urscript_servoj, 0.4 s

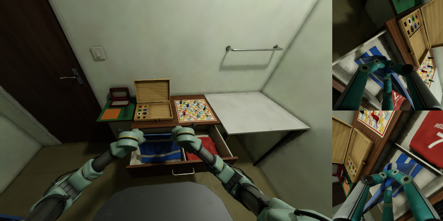R joints 29 17 -41 117 42 -116 -97, 545 -111 284, 68 0 -73, -73 -1 -68, 0, tips 0 -3 147, 6 4 149, -11 8 148. L joints 35 25 -51 118 47 -114 -87, 544 125 284, 68 0 -74, 74 1 68, 2, tips 0 4 147, 7 -8 147, -10 -6 147. Torso joints 385. Base. Head -5 40. Camera 110 -7 848, 76 -7 -65, -9 -100 0
servoj([0.4984, 0.3032, -0.7205, 2.0432, 0.7333, -2.0275, -1.6963]) # right
rq_move(255) # right
set_thumb([0.000, -0.003, 0.147]) # right
set_index([0.006, 0.004, 0.149]) # right
set_middle([-0.011, 0.008, 0.148]) # right
servoj([0.6104, 0.4393, -0.8899, 2.0584, 0.8154, -1.9937, -1.5118]) # left
rq_move(252) # left
set_thumb([0.000, 0.004, 0.147]) # left
set_index([0.007, -0.008, 0.147]) # left
set_middle([-0.010, -0.006, 0.147]) # left
set_torso([0.385])
set_base([0.000, 0.000, 0.0000])
set_head([-0.0863, 0.6995])

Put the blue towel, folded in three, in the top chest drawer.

servoj([0.5183, 0.3127, -0.7395, 1.9535, 0.7076, -1.9219, -1.7393]) # right
rq_move(156) # right
set_thumb([0.000, 0.029, 0.120]) # right
set_index([-0.037, -0.021, 0.101]) # right
set_middle([0.030, -0.017, 0.107]) # right
servoj([0.6209, 0.4259, -0.8951, 1.9650, 0.7863, -1.9127, -1.5716]) # left
rq_move(168) # left
set_thumb([0.000, -0.030, 0.120]) # left
set_index([-0.030, 0.017, 0.106]) # left
set_middle([0.028, 0.017, 0.108]) # left
